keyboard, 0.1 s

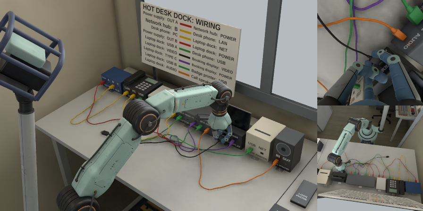R 181 1133 1324, 3 100 8, 63 -8 78, 24, tips 0 28 102, 17 3 148, -14 2 147. Base. Camera 1179, -4 58 81, 100 7 0

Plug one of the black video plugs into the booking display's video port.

> d1 w1 x15
